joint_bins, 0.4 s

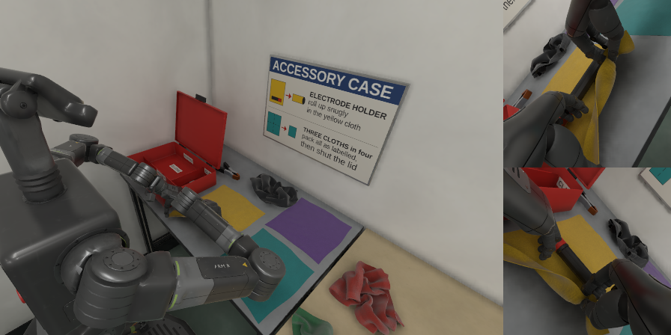R joints 64 24 -81 122 30 -91 73, 392 7 862, 0 0 -100, 96 29 0, 0, tips 14 47 121, 22 53 125, 4 56 125, -13 51 122, -28 52 109. L joints 65 59 -85 134 36 -62 55, 366 141 840, 0 0 -100, -87 49 0, 85, tips 15 3 124, 21 -96 125, 4 -97 125, -13 -97 122, -27 -94 107. Torso joints 274. Base. Camera -5 -537 1559, 64 54 -55, 67 -74 5

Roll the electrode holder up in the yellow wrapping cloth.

128 128 128 128 128 128 128 0 128 128 128 128 128 128 128 128 128 128 128 128 128 128 128 119 125 125 122 117 133 130 225 128 128 128 128 128 128 128 128 128 128 128 128 128 128 128 128 128 128 128
